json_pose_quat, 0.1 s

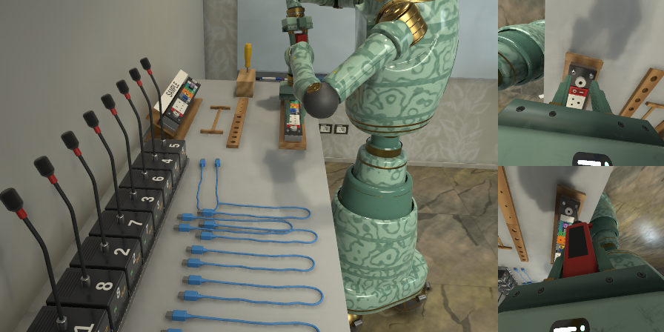R 312 -268 1030, -17 30 -94, -87 -50 0, 42. L 329 118 895, 0 0 -100, 100 0 0, 35. Base. Camera 382 1554 1474, 6 -88 -47, -100 -7 1
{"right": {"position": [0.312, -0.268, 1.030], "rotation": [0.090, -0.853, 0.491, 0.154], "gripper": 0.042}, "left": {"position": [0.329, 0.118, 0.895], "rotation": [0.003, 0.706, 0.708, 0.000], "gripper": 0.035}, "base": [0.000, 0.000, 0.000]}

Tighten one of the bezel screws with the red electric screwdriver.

{"right": {"position": [0.312, -0.267, 1.031], "rotation": [0.090, -0.853, 0.491, 0.153], "gripper": 0.032}, "left": {"position": [0.321, 0.169, 0.916], "rotation": [0.002, 0.706, 0.708, 0.000]}}
